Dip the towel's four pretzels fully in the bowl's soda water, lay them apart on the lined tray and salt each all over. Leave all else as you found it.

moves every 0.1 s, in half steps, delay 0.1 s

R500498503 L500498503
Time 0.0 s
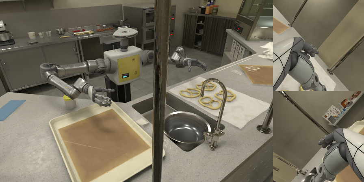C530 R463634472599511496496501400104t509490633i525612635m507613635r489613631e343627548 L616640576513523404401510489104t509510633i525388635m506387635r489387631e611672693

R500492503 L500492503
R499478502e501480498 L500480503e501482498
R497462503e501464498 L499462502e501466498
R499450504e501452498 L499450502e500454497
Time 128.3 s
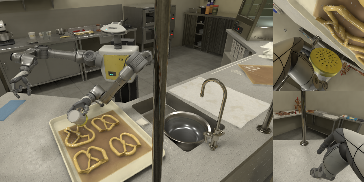C530 R332636482531585457440483422026t514522634i517580636m507547580r489543572e310610608 L418664458510495401594467511064t512488634i525408635m506407635r489412631e504599502

L533472459t499478497e530486499
L547536507502496501500t499478497e522526490
L540520490502496501500t499478497e525516493
L521456439t499478497e526480504
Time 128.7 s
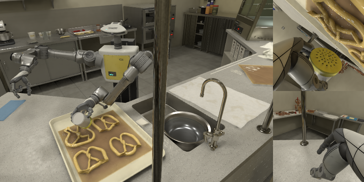C530 R331636482531585457440483422026t514522634i517580636m507547580r489543572e310610608 L426664452513496401594467513064t512488634i525408635m506407635r489412631e510599501

L509472453500498503500t499478497e513492501
L507538501t499478497e495534490
L484520494502500501500t499478497e481526494
L460452449t499478497e476490506
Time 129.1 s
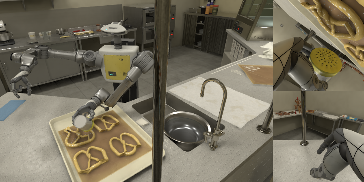C530 R332636482531585457440483422026t514522634i517580636m507547580r489543572e310610608 L427664446514497401594468514064t512488634i525408635m506407635r489412631e510600501

L465432446t499478497e482476508
L484464478t499478497e493486505
Lt499478497e497500500
Lt499478497
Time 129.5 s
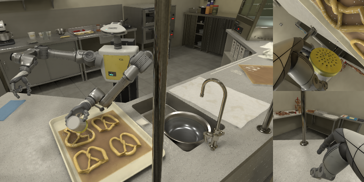C530 R331636482531585457440483422026t514522634i517580636m507547580r489543572e310610608 L421655437514496401594468515064t512488634i525408635m506407635r489412631e508596502

Lt499478497
L503504505t499478497
L509540523t499478497
L517564536500500503500t499478497e496544489
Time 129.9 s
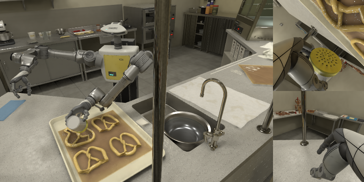C530 R332636482531585457440483422026t514522634i517580636m507547580r489543572e310610608 L422655437514496401594469515064t512488634i525408635m506407635r489412631e508596502

L522518496t499478497e507514495
L526452451499498502500t499478497
L536476468500496500500t499478497
L537536509502496501500t499478497
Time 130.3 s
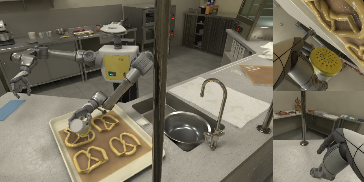C530 R332636482531585457440483422026t514522634i517580636m507547580r489543572e310610608 L426657435515496401594470516064t512488634i525408635m506407635r489412631e512598501

L511514481t499478497e498520496
L482454432500498503500t499478497e483492504
L474478454500500503500t499478497e476506500
L479536506t499478497e474538493
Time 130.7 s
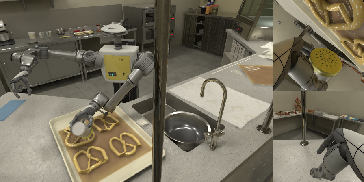C530 R332636482531585457440483422026t514522634i517580636m507547580r489543572e310610608 L427657427517497401594471517064t512488634i525408635m506407635r489412631e511601501

L474514488500502503500t499478497e471528496
L461452445500502503500t499478497m500507499e465502504
L464476466500502503500t499478497e466510502
L474538512t499478497
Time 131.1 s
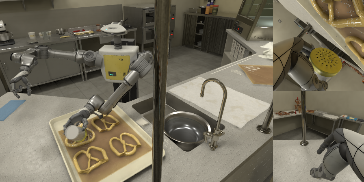C530 R332636482531585457440483422026t514522634i517580636m507547580r489543572e310610608 L421659423516498401595472516064t512488634i525408635m506407635r490412631e507603501

L488514484502500501500t499478497
L500454433500498503500t499478497
L519474450t499478497e507508498
L534534498500498503500t499478497e511528494
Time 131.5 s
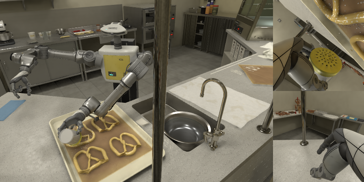C530 R331636482531585457440483422026t514522634i517580636m507547580r489543572e310610608 L417659417516499401595472516064t512488634i525408635m507407635r490412631e503607500

L528512477502498501500t499478497e508518497
L515454431500498503500t499478497e494504500
L501474453500498503500t499478497
L490536502t499478497
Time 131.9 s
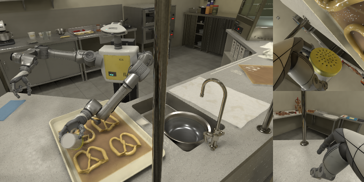C530 R332636482531585457440483422026t514522634i517580636m507547580r489543572e310610608 L422659409518500402595474517064t512488634i525408635m507407635r490412631e505609500

L480512480503500503500t499478497
L477452429t499478497
L488476450499500504500t499478497e465530504
L501538498500500503500t499478497
